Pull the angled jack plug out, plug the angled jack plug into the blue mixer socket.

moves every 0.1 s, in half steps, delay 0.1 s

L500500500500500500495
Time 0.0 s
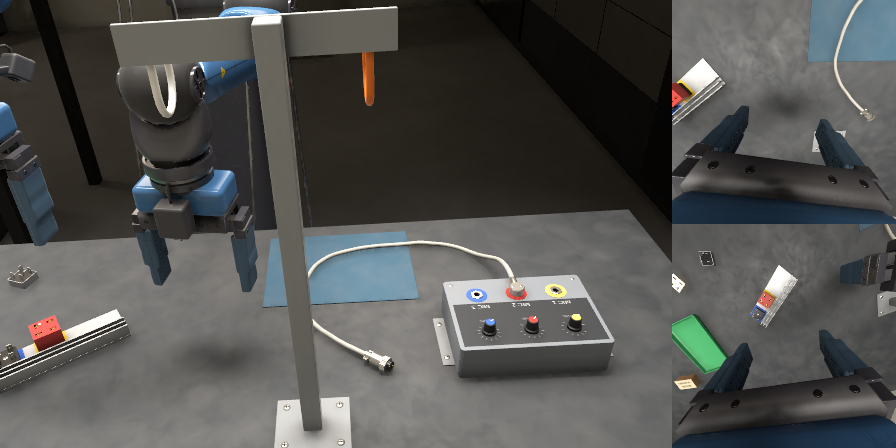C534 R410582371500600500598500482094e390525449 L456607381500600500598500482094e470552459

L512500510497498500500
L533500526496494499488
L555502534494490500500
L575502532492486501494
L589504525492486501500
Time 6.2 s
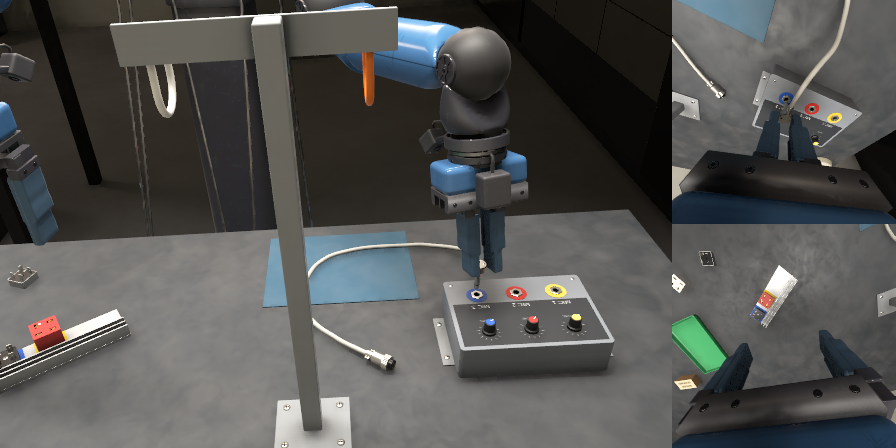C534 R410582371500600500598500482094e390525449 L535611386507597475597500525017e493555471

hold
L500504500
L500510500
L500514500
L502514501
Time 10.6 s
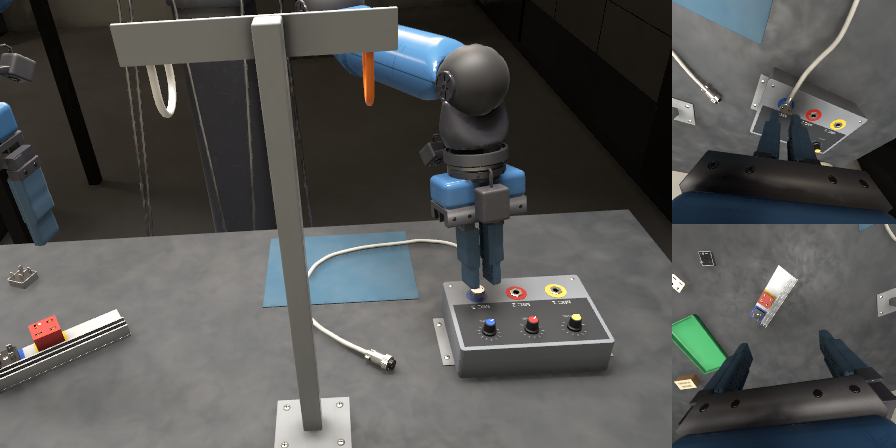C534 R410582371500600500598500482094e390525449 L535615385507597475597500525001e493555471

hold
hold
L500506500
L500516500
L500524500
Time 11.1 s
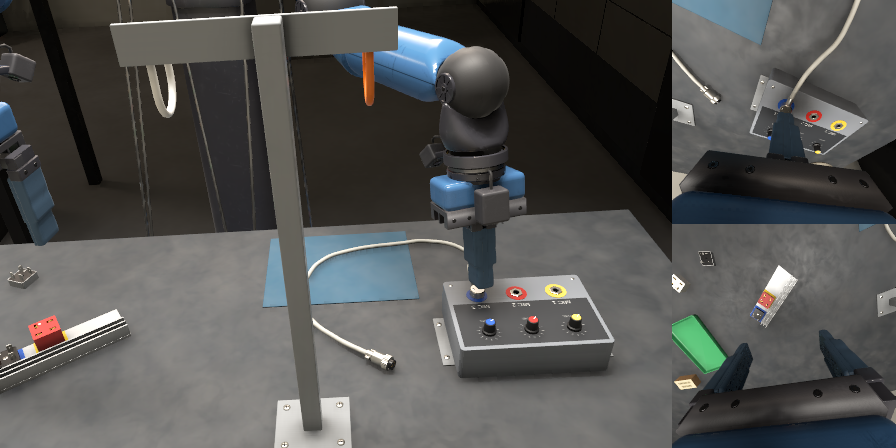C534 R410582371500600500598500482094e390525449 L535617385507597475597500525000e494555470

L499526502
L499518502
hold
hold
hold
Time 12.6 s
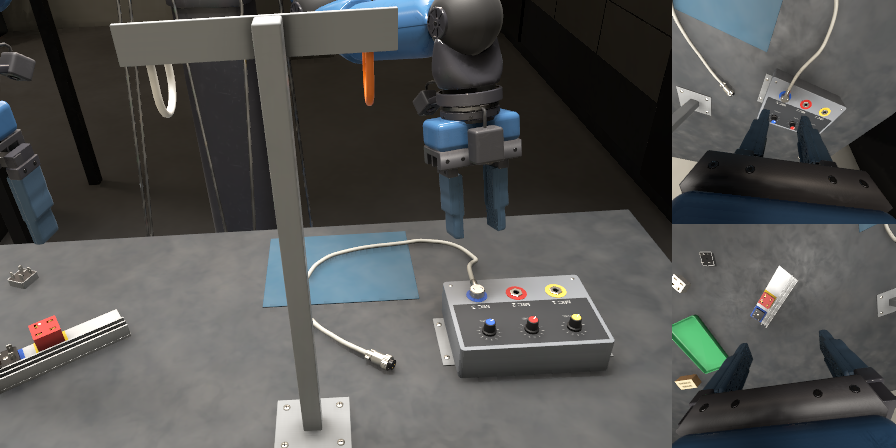C534 R410582371500600500598500482094e390525449 L534600391507596474597500525055e491557475

hold
hold
hold
hold
hold
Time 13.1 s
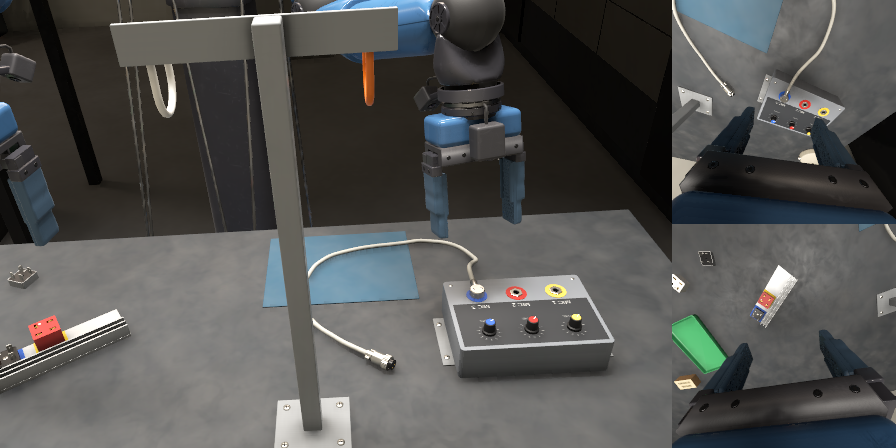C534 R410582371500600500598500482094e390525449 L534600392506597475597500525079e492557475

hold
hold
hold
hold
hold
hold
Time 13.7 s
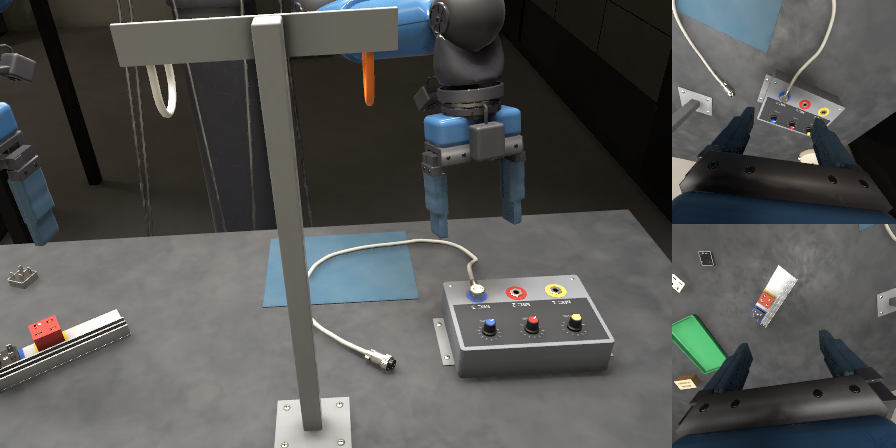C534 R410582371500600500598500482094e390525449 L534600392506597475597500525079e492557475

hold
hold
hold
hold
hold
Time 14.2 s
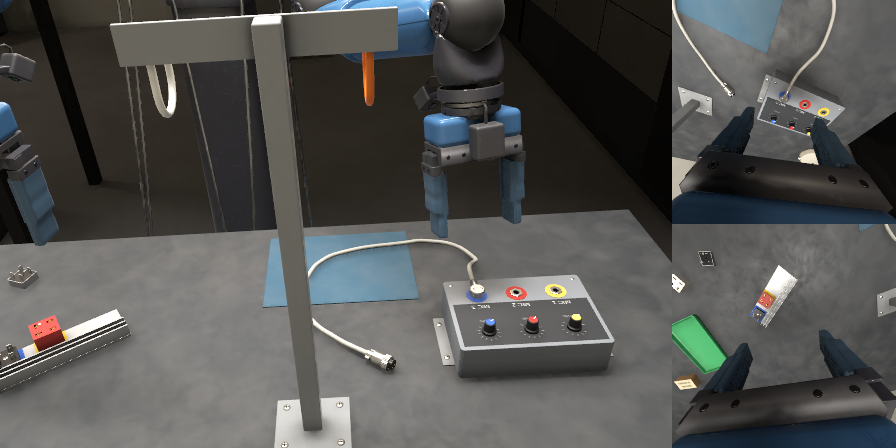C534 R410582371500600500598500482094e390525449 L534600392506597475597500525079e492557475

done
